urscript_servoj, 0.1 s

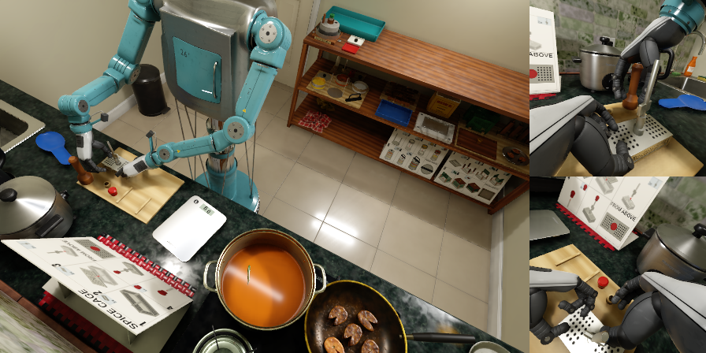R joints 25 17 -18 85 34 -80 10, 475 -183 951, -32 19 -93, 94 22 -28, 42, tips 17 21 124, 24 77 125, 6 77 125. L joints 38 5 -80 61 2 -13 103, 431 -143 897, -9 -74 -67, -99 13 -1, 11, tips 18 -29 106, 18 -65 108, 6 -44 74. Torso joints 480. Base. Camera 828 612 1841, -55 -23 -80, -49 87 9
servoj([0.4376, 0.2982, -0.3112, 1.4794, 0.5866, -1.4015, 0.1688]) # right
rq_move(144) # right
set_thumb([0.017, 0.021, 0.124]) # right
set_index([0.024, 0.077, 0.125]) # right
set_middle([0.006, 0.077, 0.125]) # right
servoj([0.6551, 0.0813, -1.4040, 1.0604, 0.0335, -0.2329, 1.7980]) # left
rq_move(226) # left
set_thumb([0.018, -0.029, 0.106]) # left
set_index([0.018, -0.065, 0.108]) # left
set_middle([0.006, -0.044, 0.074]) # left
set_torso([0.480])
set_base([0.000, 0.000, 0.0000])

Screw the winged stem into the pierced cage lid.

servoj([0.2771, 0.3419, -0.2578, 1.6682, 0.5755, -1.2685, 0.1633]) # right
rq_move(138) # right
set_thumb([0.014, 0.018, 0.124]) # right
servoj([0.6525, 0.0796, -1.4046, 1.0491, 0.0329, -0.2299, 1.7977]) # left
set_thumb([0.016, -0.029, 0.106]) # left
set_index([0.017, -0.065, 0.108]) # left
set_middle([0.006, -0.044, 0.075]) # left
set_base([0.000, 0.000, -0.0001])
